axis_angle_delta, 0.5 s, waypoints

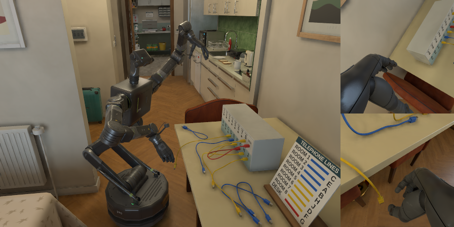R 398 -190 740, 10 37 -92, 84 -54 -13, 16, tips 15 25 124, 15 69 125, 7 44 75, -10 40 66, -21 39 59. L 399 299 1266, 0 0 -100, -100 0 0, 96, tips 15 12 123, 21 -106 124, 4 -106 125, -13 -107 122, -28 -104 102. Base. Camera 886 -1255 1557, -38 83 -40, 91 41 -2

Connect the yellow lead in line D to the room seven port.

right position: 1.2 -1.2 -4.6; rotation: 0.47 -0.10 0.88 26.3; gripper: 1.7; thumb: 0.0 0.1 0.0; index: 0.0 0.0 0.0; middle: 0.0 0.0 0.0; ring: 0.0 0.0 0.0; little: 0.0 0.0 0.0
left position: 0.0 0.0 0.0; rotation: 0.46 -0.88 -0.12 0.1
base: 0.0 0.0 0.0
